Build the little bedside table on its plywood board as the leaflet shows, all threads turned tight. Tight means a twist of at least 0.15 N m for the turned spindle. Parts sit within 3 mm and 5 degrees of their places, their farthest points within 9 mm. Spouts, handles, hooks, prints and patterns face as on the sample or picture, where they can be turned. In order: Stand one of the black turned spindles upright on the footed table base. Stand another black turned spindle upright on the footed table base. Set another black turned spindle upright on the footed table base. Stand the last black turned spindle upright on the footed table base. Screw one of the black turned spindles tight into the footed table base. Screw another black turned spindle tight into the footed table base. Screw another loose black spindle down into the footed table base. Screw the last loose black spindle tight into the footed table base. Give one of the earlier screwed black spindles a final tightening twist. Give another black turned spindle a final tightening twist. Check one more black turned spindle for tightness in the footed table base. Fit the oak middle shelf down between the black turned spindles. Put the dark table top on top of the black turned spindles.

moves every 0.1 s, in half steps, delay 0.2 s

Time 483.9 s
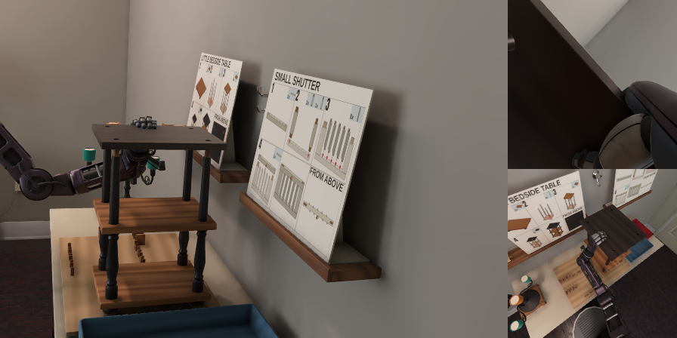C513 R437567611534480408505403522010t511525604i516549605m504548605r490546602l478547591e357613625

R492492502
hold
hold
hold
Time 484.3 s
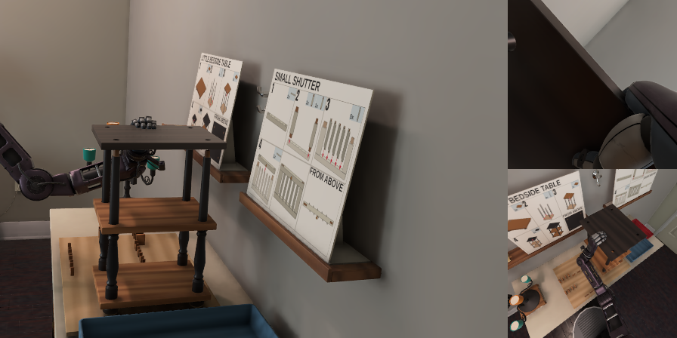C513 R437567611534480408505403522010t512525604i516549605m504547605r489546602l477547591e357614625

R496496500
R498498500
R500502500496500502500e498502510
R498504502
R496504502
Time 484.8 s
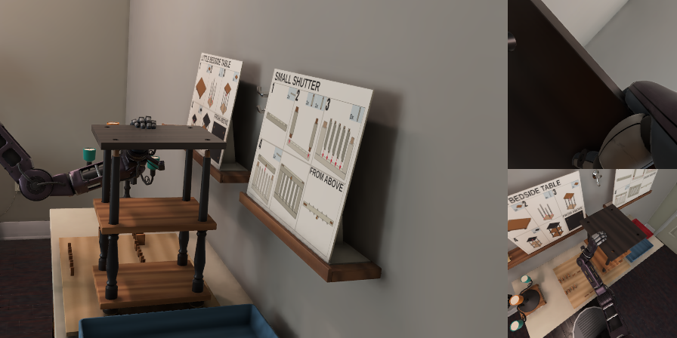C513 R437567611534481408505403522010t512525604i516549605m504548605r489546602l477547590e357614625

R494504502
R496506500
R496506502l501498500
R496508502
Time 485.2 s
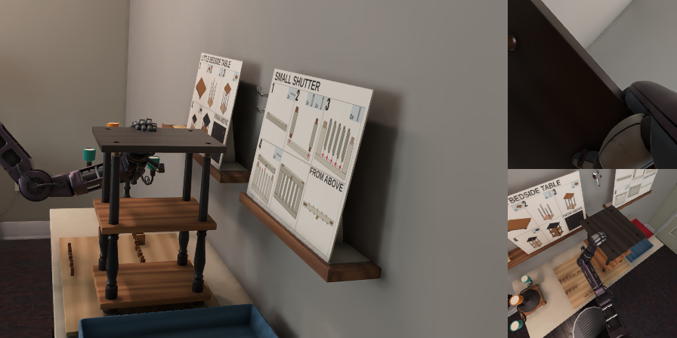C513 R437569611534481408506403522010t512525604i516549605m504548605r489546602l477547590e356614627

R496510502
R496510502
R496510500
R496506500
